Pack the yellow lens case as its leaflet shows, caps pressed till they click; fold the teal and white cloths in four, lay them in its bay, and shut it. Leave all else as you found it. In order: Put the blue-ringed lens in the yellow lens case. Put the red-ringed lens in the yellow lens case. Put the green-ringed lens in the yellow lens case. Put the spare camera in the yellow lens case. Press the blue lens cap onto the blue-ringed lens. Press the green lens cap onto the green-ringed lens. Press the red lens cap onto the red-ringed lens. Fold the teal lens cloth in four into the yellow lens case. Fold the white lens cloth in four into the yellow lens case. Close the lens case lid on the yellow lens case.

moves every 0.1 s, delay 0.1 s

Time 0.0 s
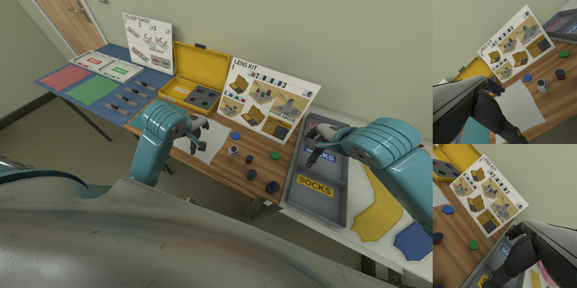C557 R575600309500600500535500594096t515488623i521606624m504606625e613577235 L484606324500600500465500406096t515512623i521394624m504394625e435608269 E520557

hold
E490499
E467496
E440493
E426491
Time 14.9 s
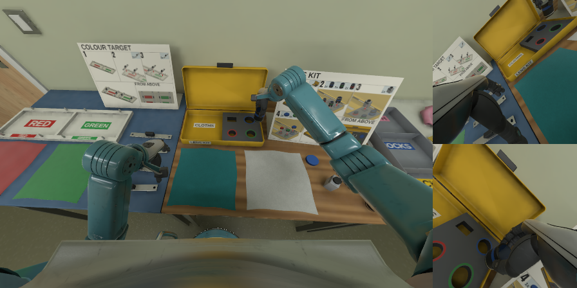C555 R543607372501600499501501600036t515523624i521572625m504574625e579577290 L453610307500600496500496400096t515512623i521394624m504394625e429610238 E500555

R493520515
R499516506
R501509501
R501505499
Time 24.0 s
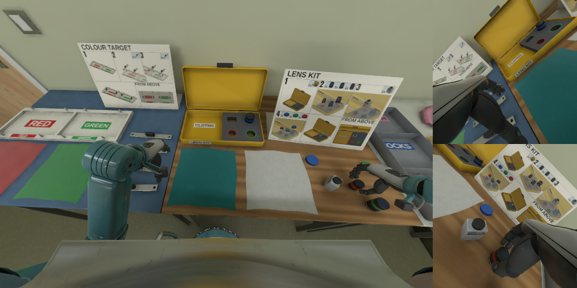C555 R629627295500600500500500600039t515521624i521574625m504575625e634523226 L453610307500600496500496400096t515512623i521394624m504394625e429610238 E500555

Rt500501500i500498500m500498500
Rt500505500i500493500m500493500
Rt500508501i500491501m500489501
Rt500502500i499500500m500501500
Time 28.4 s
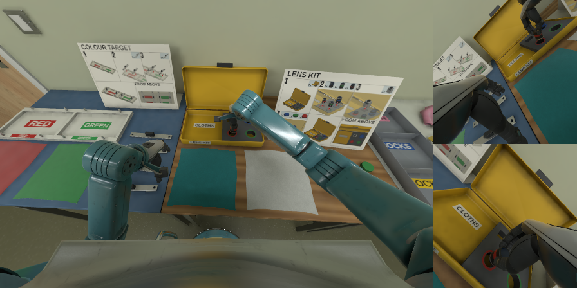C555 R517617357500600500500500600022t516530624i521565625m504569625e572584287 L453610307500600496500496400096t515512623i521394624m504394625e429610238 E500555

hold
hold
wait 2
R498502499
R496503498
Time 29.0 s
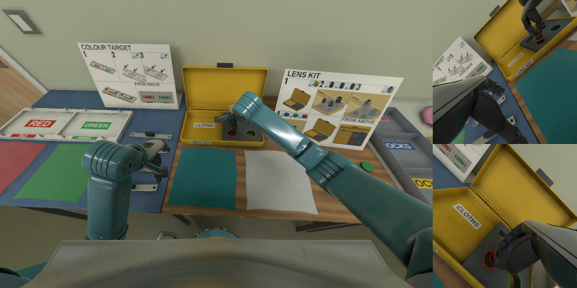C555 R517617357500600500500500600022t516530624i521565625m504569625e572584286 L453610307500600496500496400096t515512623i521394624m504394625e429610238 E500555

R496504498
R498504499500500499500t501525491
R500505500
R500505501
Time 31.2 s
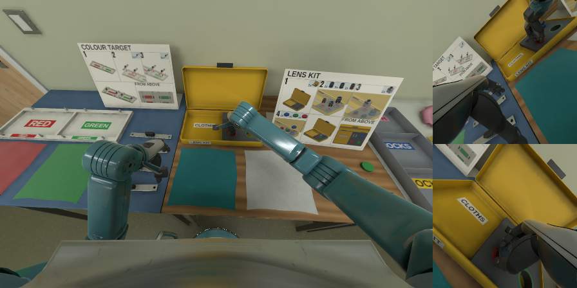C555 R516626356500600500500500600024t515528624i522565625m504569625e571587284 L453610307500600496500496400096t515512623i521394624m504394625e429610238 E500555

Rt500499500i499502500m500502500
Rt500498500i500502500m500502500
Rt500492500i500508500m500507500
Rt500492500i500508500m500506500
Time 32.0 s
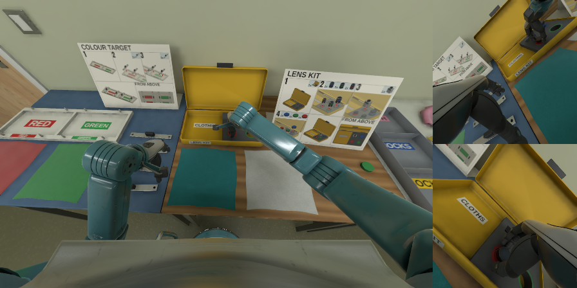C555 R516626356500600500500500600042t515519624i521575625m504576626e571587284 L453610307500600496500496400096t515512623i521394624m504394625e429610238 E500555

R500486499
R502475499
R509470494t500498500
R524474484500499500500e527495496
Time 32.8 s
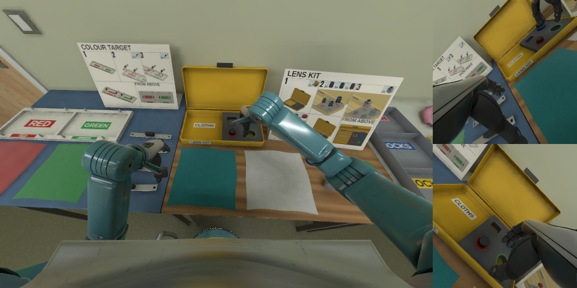C555 R532611346500600501499499600055t515512624i521582625m504582626e591585277 L453610307500600496500496400096t515512623i521394624m504394625e429610238 E500555

R546501470499499500500
R547501470499499500500
R547501470499499500500
R546501470e545474459
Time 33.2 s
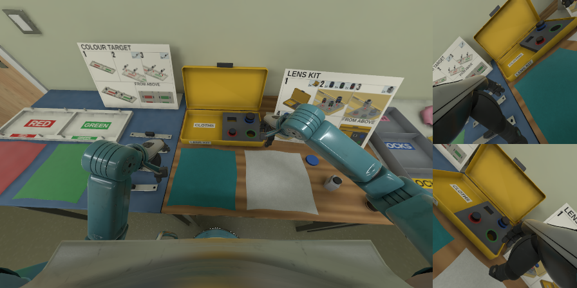C555 R552611333500600501497499600055t515512624i521582625m504582626e610581262 L453610307500600496500496400096t515512623i521394624m504394625e429610238 E500555

R546501470499499500500
R547501470
R546501470500499500500
R545500471
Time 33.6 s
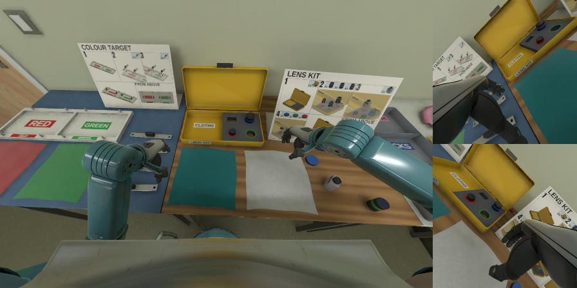C555 R571612320500600500496500600055t515512624i521582625m504582626e628562243 L453610307500600496500496400096t515512623i521394624m504394625e429610237 E500555

R544500472500499499500
R542500473e510400487
R543500473499499500500e498412491
R546499471499499501500
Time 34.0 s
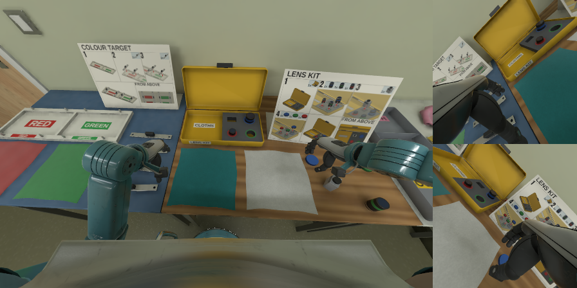C555 R590612308501600501495499600055t515512624i521582625m504582626e634524235 L453610307500600496500496400096t515512623i521394624m504394625e429610238 E500555

R547499470
R547500469500499500500
R546501470 L500500500
R546502469499499500500
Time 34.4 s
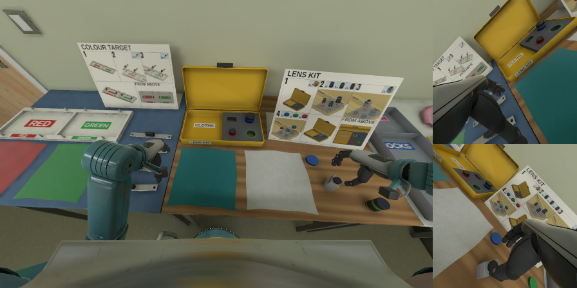C555 R609611296500600501493499600055t515512624i521582625m504582626e630509225 L453610307500600496500496400096t515512623i521394624m504394625e429610238 E500555

R546502469
R546503470
R543506472500499499500
R533512478
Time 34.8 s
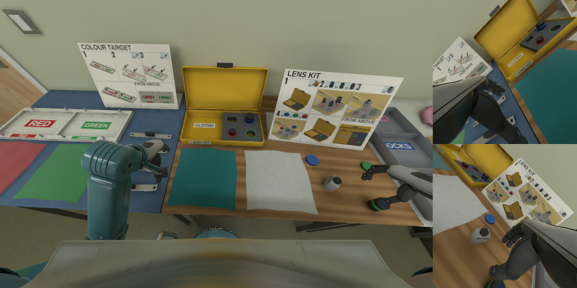C555 R629612283500600500492500600055t515512624i521582625m504582626e628509214 L453610307500600496500496400096t515512623i521394624m504394625e429610238 E500555

R522516485
R511515493499500500500
R504511498
R500506500
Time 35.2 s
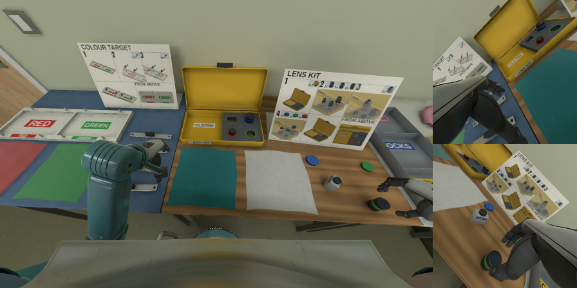C555 R637618277500600500491500600055t515512624i521582625m504582626e629514212 L453610307500600496500496400096t515512623i521394624m504394625e429610238 E500555

R499503500
hold
hold
hold
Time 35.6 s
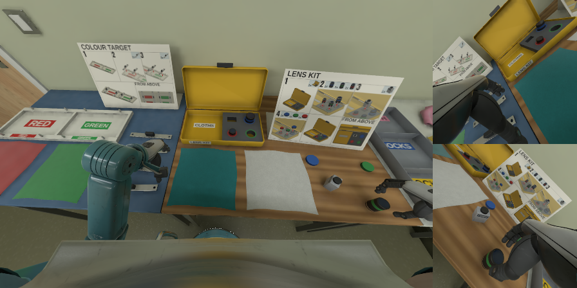C555 R637619277500600500491500600055t515512624i521582625m504582626e629515212 L453610307500600496500496400096t515512623i521394624m504394625e429610238 E500555

R500503500
R501507500
R501512500
R500515500t500503500i500497500m501497500
R500513501t500504500i500498500m501499500
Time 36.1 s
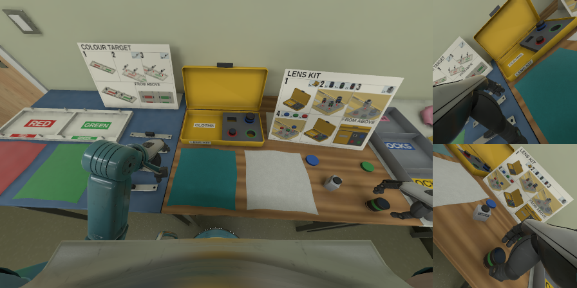C555 R637623277500600500491500600055t515512624i521582625m504582626e631519212 L453610307500600496500496400096t515512623i521394624m504394625e429610238 E500555

R501509500t500513499i500492500m500496499
R500504500t500501500i500499500m500499500
Rt500510499i500493499m500495499
Rt500497500i500501500m500499500
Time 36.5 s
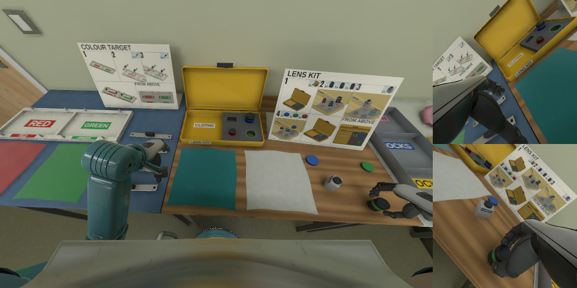C555 R637626277500600500491500600043t515520624i521577625m504579625e631521212 L453610307500600496500496400096t515512623i521394624m504394625e429610238 E500555

Rt500500501i500498500m500498500
Rt500502500i500494500m500494500
Rt500504500i500490500m500489500
Rt500505500i500496500
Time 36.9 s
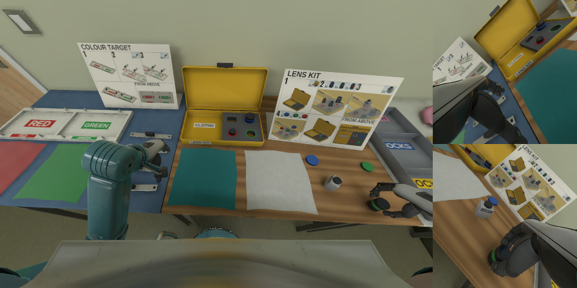C555 R637626277500600500491500600036t515521624i521571625m504573625e631521212 L453610307500600496500496400096t515512623i521394624m504394625e429610238 E500555

Rt499500500i500501500m500501500
Rt501511498i500495499m500500499
R500501500t502522494i500487497m500495498
Rt503528491i499482495m500491497
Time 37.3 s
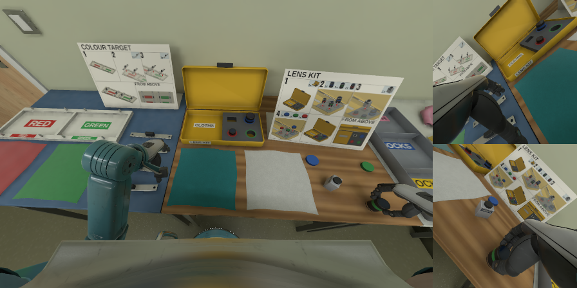C555 R637626277500600500491500600031t515524624i521569625m504571625e631521212 L453610307500600496500496400096t515512623i521394624m504394625e429610238 E500555

Rt501520495i499487497m500493498
Rt501517496i499489497
hold
Rm501494498
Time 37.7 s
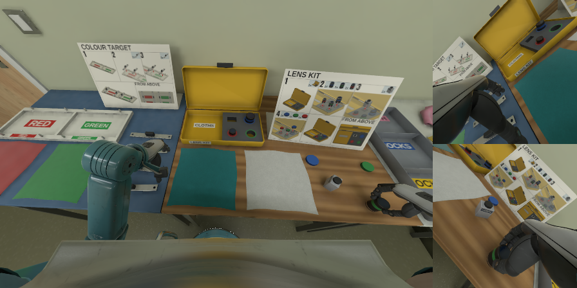C555 R637626277500600500491500600030t515524624i521568625m504570625e631521212 L453610307500600496500496400096t515512623i521394624m504394625e429610238 E500555

hold
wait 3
Re501498506
hold
R500500500e500495505
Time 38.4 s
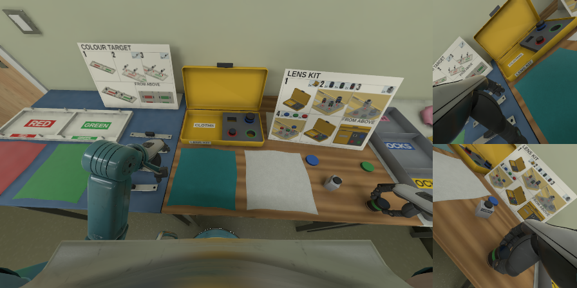C555 R637626278500600500491500600030t515524624i521568625m504570625e631520214 L453610307500600496500496400096t515512623i521394624m504394625e429610238 E500555

R500496500e499492503
R500490500
R500479500
R498470501
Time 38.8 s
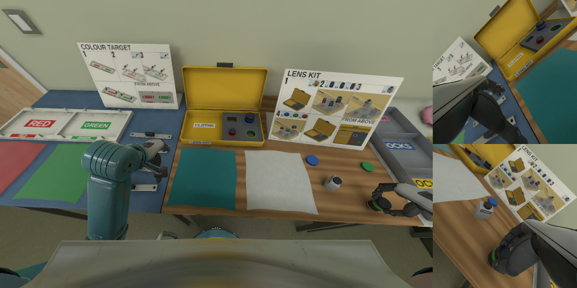C555 R637623277500600500491500600031t515524624i521568625m504570625e630515214 L453610307500600496500496400096t515512623i521394624m504394625e429610238 E500555

R488465509t501521494i500487496m500493498
R476466518500501500500t502524493i499485496m500492498
R467474526500502500500t502526491i499484495m500491497
R461483530500503501500
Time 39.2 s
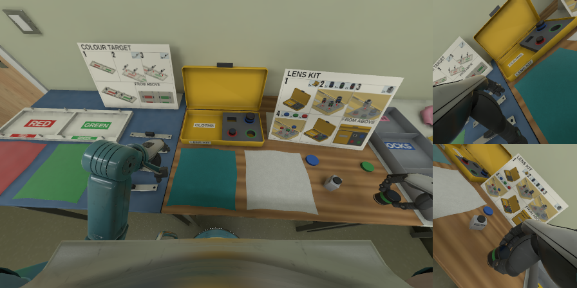C555 R630610283501600500492500600030t515524624i521568625m504570625e627504217 L453610307500600496500496400096t515512623i521394624m504394625e429610238 E500555

R459490532500503501500t502526492
R458493533t502525492m501491497
R458495533501501500500
R458496533501501500500
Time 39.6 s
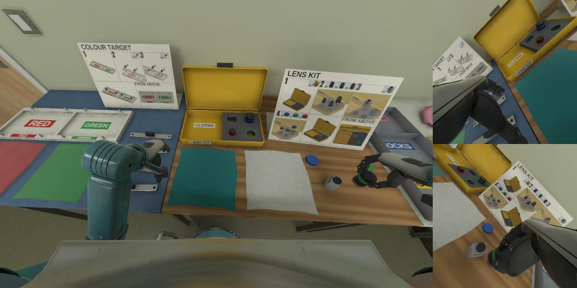C555 R613605296500600499496501600030t515524624i521568625m504570625e629507225 L453610307500600496500496400096t515512623i521394624m504394625e429610238 E500555

R458497534
R457499534
R458500535501498500500
R459501535
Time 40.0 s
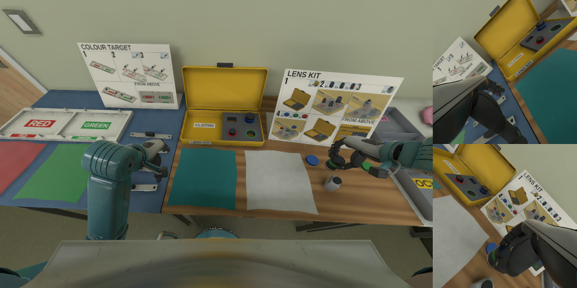C555 R595605310500600500496500600030t515524624i521568625m504570625e634526235 L453610307500600496500496400096t515512623i521394624m504394625e429610238 E500555

R460502534500497500500e493600524
R459503534500497500500e478593533
R457504534501497500500e469574540
R457504534501497500500
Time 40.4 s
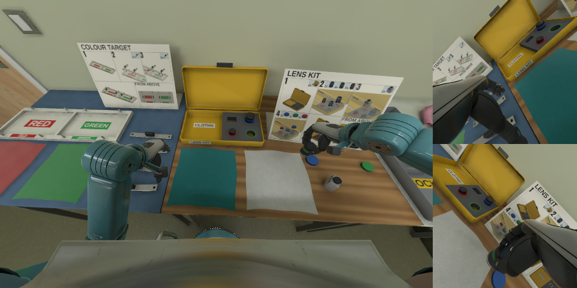C555 R577606325500600500492500600030t515524624i521568625m504570625e626564248 L453610307500600496500496400096t515512623i521394624m504394625e429610238 E500555

R457503534
R457502534
R457502533
R458502533
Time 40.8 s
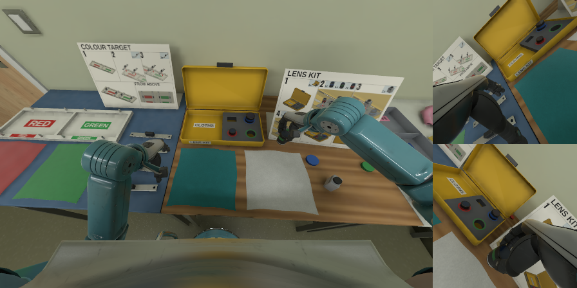C555 R559607339500600500490500599030t515524624i521568625m504570625e610578267 L453609307500600496500496400096t515512623i521394624m504394625e429610238 E500555

R459504532
R460506531500501500500
R469512524
R480518515501501500500
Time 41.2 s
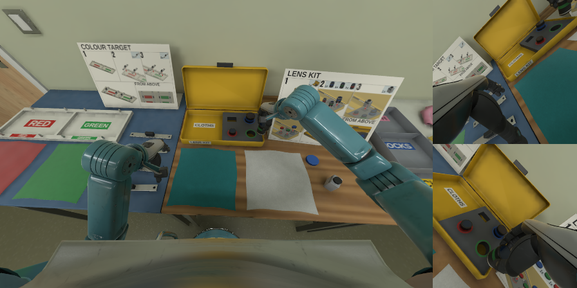C555 R542609353500600499490501600030t515524624i521568625m504570625e593581280 L453609307500600496500496400096t515512623i521394624m504394625e429610238 E500555

R492518507
R498513502
R500506500
hold
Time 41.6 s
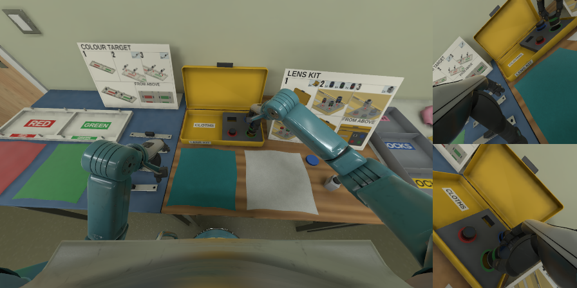C555 R539616356500600500491500600030t515524624i521568625m504570625e590583280 L453609307500600496500496400096t515512623i521394624m504394625e429610238 E500555

R501501500
hold
hold
hold
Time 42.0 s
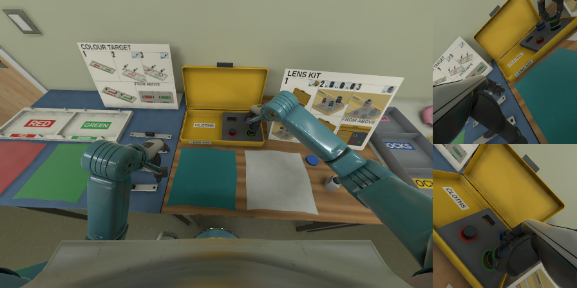C555 R539616356500600500491500600030t515524624i521568625m504570625e591583279 L453609307500600496500496400096t515512623i521394624m504394625e429610238 E500555

R499500499
R499501499
R499503499
R499504500
R499505500
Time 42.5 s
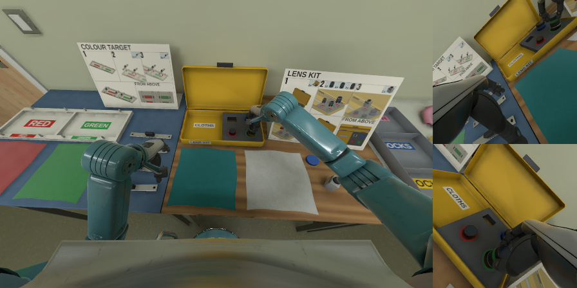C555 R538617355500600500491500600030t515524624i521568625m504570625e590584279 L453609307500600496500496400096t515512623i521394624m504394625e429610238 E500555

R500505500
R500505500
R500505500
R500505500
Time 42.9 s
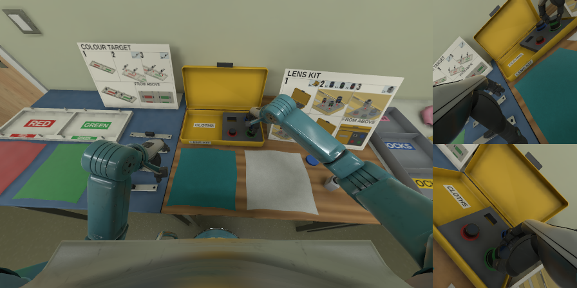C555 R538619356500600500491500600030t515524624i521568625m504570625e590584279 L453609307500600496500496400096t515512623i521394624m504394625e429610238 E500555

R500505500
R500505500
R500505500
R500505500
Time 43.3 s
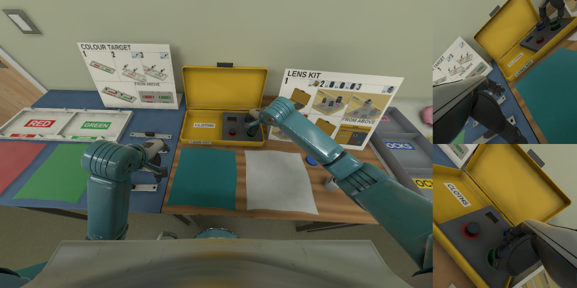C555 R538622356500600500491500600030t515524624i521568625m504570625e590585278 L453609307500600496500496400096t515512623i521394624m504394625e429610238 E500555

R500505499
R500505499
R500505500
R500504500
